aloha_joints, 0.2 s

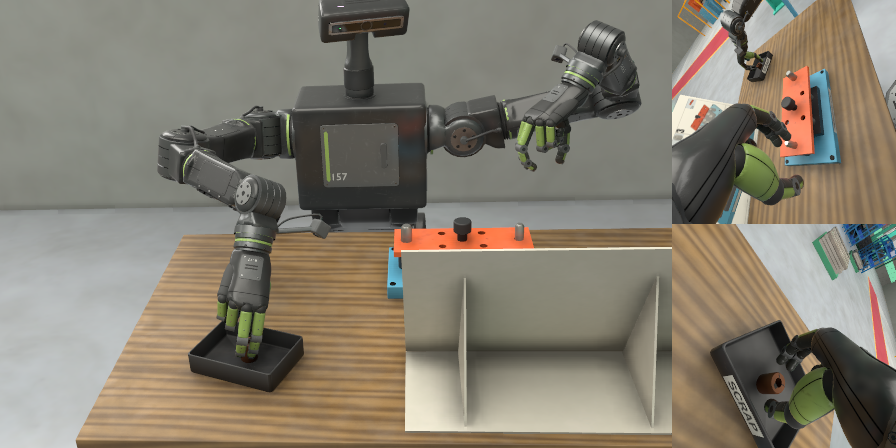R joints 104 21 -100 64 -109 70 -143, 671 -152 43, 1 -25 -97, 99 10 -1, 46, tips 15 16 124, 24 77 125, 6 78 126, -10 41 60, -22 40 54. L joints -4 101 42 104 132 -89 -37, 339 349 198, 11 4 -99, -41 91 -1, 46, tips 15 -16 124, 23 -77 125, 6 -77 125, -10 -40 66, -21 -39 60. Torso joints 244. Base. Camera 1757 111 780, -89 -9 -44, -7 100 -6
[-0.070, 1.771, 0.741, 1.807, 2.307, -1.557, -0.648, 0.48, 0.015, -0.016, 0.124, 0.023, -0.077, 0.125, 0.006, -0.077, 0.125, -0.010, -0.040, 0.066, -0.021, -0.039, 0.060, 1.820, 0.361, -1.741, 1.115, -1.899, 1.228, -2.496, 0.48, 0.015, 0.016, 0.124, 0.024, 0.077, 0.125, 0.006, 0.078, 0.126, -0.010, 0.041, 0.060, -0.022, 0.040, 0.054, 0.244, 0.000, 0.000, 0.000]

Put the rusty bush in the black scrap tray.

[-0.069, 1.770, 0.741, 1.807, 2.307, -1.558, -0.647, 0.48, 0.016, -0.016, 0.124, 0.023, -0.077, 0.125, 0.007, -0.077, 0.125, -0.010, -0.041, 0.065, -0.021, -0.039, 0.059, 1.863, 0.363, -1.725, 1.120, -1.880, 1.268, -2.503, 0.49, 0.015, 0.016, 0.124, 0.024, 0.078, 0.125, 0.006, 0.078, 0.125, -0.010, 0.041, 0.064, -0.022, 0.040, 0.057, 0.244, 0.000, 0.000, 0.000]
